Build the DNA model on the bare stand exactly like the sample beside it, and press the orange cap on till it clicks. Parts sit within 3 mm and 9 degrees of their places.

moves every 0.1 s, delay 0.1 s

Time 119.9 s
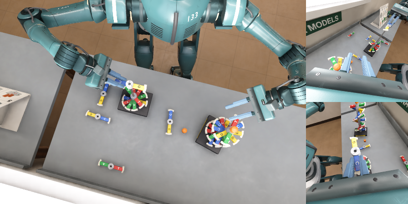C578 R477700308572567481474501403015e391695368 L567688280421557480476500597030e642707337

hold
R500502499
R500505499
R500506500
R500506500
R500506500
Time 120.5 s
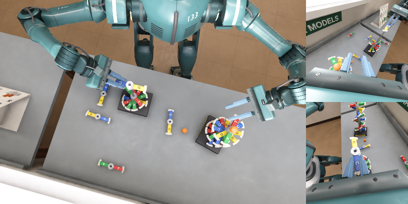C578 R477702308572567481474501403015e390695369 L567688280421557480476500597030e642707337

R500506500
R500506500
R500505500
R500503500
hold
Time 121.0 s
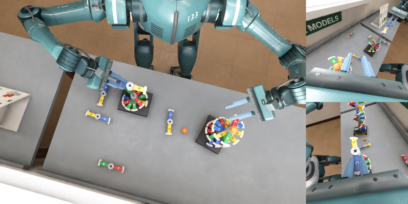C578 R477705308572567481474501403015e390695370 L567688280421557480476500597030e642707337

hold
R500500500
R500503500
R500516500
R500530500
R500537500
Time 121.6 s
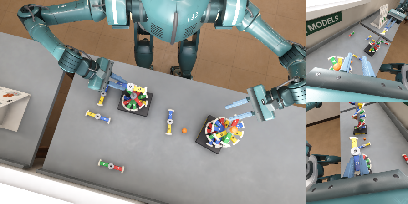C578 R477709308572567481474501403015e390695371 L567688280421557480476500597030e642707337

R500538500
R499538500
R499537500
R500537500
R500536500
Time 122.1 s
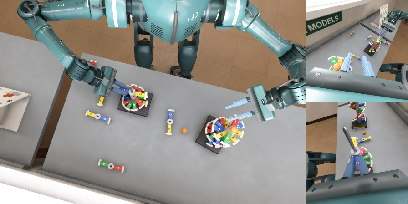C578 R477732309572567481474501403015e389695376 L567688280421557480476500597030e642707337

R500526500
R500514500
R500508500
R500505499
R500504500
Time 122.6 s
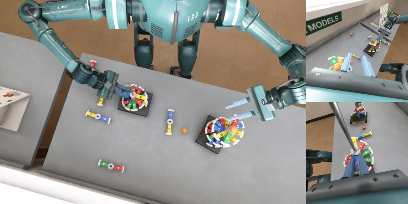C578 R477740309572567481474501403015e389696376 L567688280421557480476500597030e642707337

R500503500
hold
hold
R500500500500500500500
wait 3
R500500500500500500518
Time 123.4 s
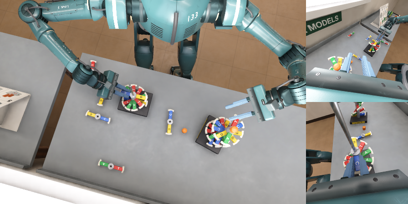C578 R477740309572566481474500403015e389696376 L567688280421557480476500597030e642707337

hold
hold
hold
hold
hold
R495497501
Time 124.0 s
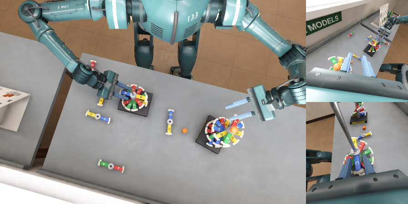C578 R477740309572566481474500403033e389696376 L567688280421557480476500597030e642707337

R484489504500501501500
R474481506
R471477508
R473477507
R478482505
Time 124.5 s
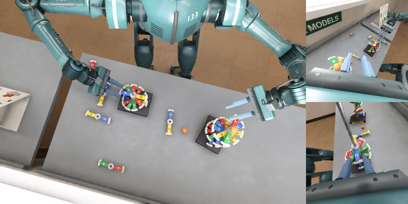C578 R468734311572567480473500404033e389689385 L567688280421557480476500597030e642707337

R485488503
R493494502
hold
R500501500
hold
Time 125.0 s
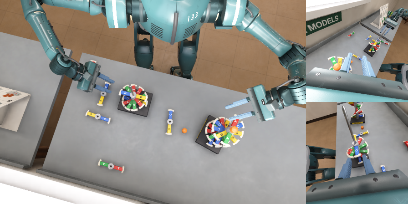C578 R461728313572567480473500404033e390685391 L567688280421557480476500597030e642707337

B499501499
B497503496
B494507492
B490512487
B486517481
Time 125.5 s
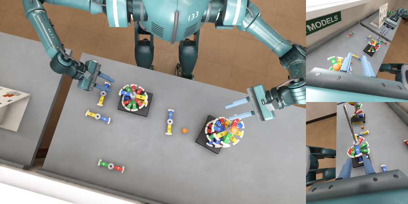C578 R461728315571567479472500404033e393685397 L567688281420557481477500597030e644707337

B483522476
B480526473
B477529469
B475531466
B473534463
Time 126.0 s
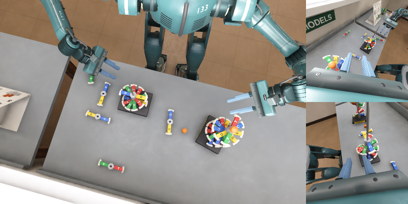C578 R467728332569567472462500407033e408685421 L569688287419557489487500599030e651707335

B471537460
B470538459
B470538458
B470539458
B470539458
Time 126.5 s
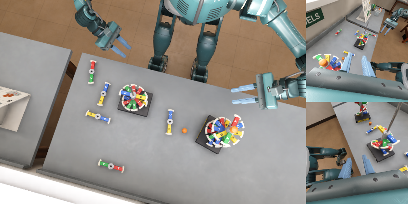C578 R478728354564567463450500413033e429685448 L572688296418557500501500600030e660707332

B470539459
B471537460
B473535462
B475532465
B477529468
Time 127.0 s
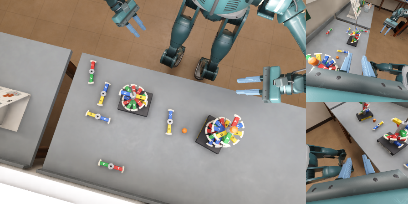C578 R494728378557567453437500423033e464685481 L578688305419557514517500599030e671707326

B479525472
B482521476
B486518481
B489514486
B493509490
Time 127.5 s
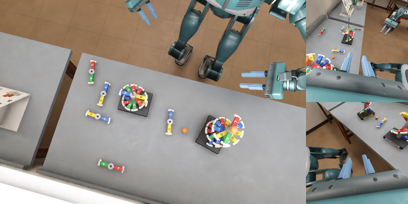C578 R505728390553567448430500429033e480685493 L582688310421557521526500597030e675707323

hold
R499500500
hold
hold
hold
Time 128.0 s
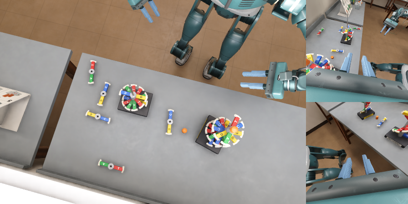C578 R506728392552567447429500430033e484685495 L582688310421557522527500596030e676707322

hold
R485506493500505500500
R469513485499510499500
R459518480499513499500
R455519478499514500500
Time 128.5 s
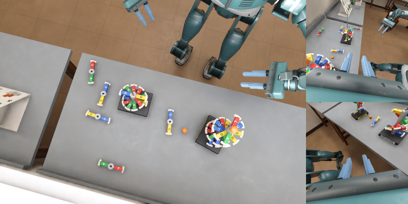C578 R498731388548566442423500437033e483686494 L582688310421557522527500596030e676707322

R454519478499514500500
R452519478499515499500
R452519479499515499500
R452520478499515500500
R453520478499515500500
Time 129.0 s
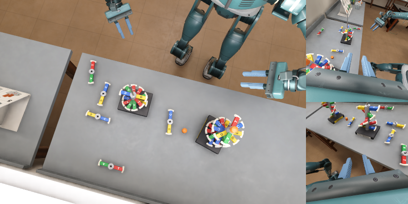C578 R473742377531565430409500459033e478693486 L582688310421557522527500596030e676707322

R453519478499515500500
R452519479499515500500
R452519479499515500500
R453519479499515500500
R453519479499515501500
